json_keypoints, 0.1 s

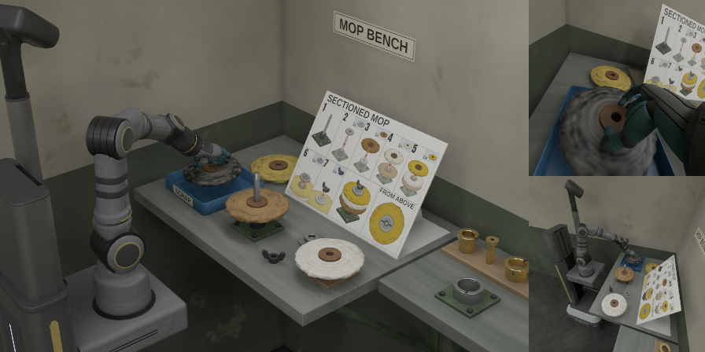R 461 211 75, 22 38 -90, 87 -49 0, 27, tips 13 13 92, 15 69 92, 5 37 52. Base. Camera -678 -1549 1180, 53 70 -48, 79 -61 -2
{"arm": {"points": [434.7, 165.2, 183.2, 440.2, 222.3, 75.2, 481.4, 199.0, 75.3], "thumb": [13.5, 13.3, 91.9], "index": [14.6, 69.0, 92.2], "middle": [5.2, 37.5, 52.4]}, "base": [0.0, 0.0, 0.000]}

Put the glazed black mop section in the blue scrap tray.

{"arm": {"points": [436.9, 161.4, 171.9, 449.0, 214.8, 63.9, 477.1, 198.9, 64.0], "thumb": [13.4, 30.2, 85.9], "index": [16.7, 49.0, 85.0], "middle": [5.2, 37.5, 52.3]}, "base": [0.0, 0.1, 0.000]}
